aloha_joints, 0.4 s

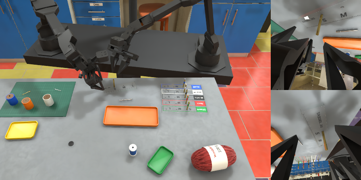R joints 41 36 70 29 67 -82, 409 -41 59, -17 45 -88, -92 -39 -2, 66. L joints 68 20 95 -49 41 78, 356 15 98, 65 -28 -71, 36 93 -3, 27. Camera 1058 223 715, -69 -11 -72, -16 99 0
[1.180, 0.354, 1.658, -0.852, 0.711, 1.368, 0.41, 0.723, 0.621, 1.223, 0.508, 1.161, -1.425, 1.00]

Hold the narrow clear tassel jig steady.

[1.217, 0.381, 1.769, -1.252, 0.677, 1.791, 0.41, 0.739, 0.662, 1.222, 0.496, 1.139, -1.425, 1.00]
